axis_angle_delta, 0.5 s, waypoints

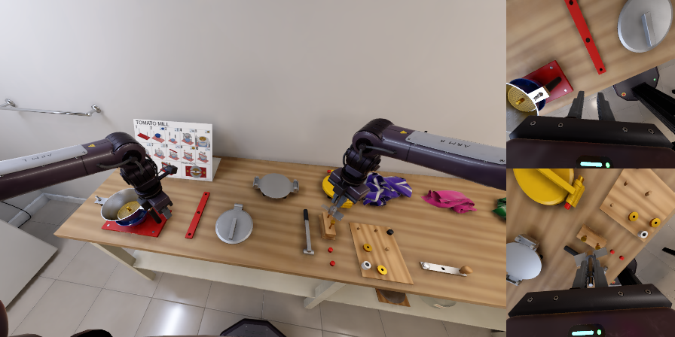R 527 -272 197, 0 1 -100, -83 -56 0, 11. L 453 336 178, 0 0 -100, -57 -82 0, 24. Base. Head 4 45. Camera 136 -2 735, 71 6 -71, 7 -100 -1

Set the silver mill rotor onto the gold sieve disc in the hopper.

right position: 0.1 0.4 0.1; rotation: -0.93 0.36 0.06 0.3; gripper: 0.0
left position: 0.1 0.4 -0.2; rotation: -0.95 0.21 0.24 0.3
base: 3.8 9.3 14.9
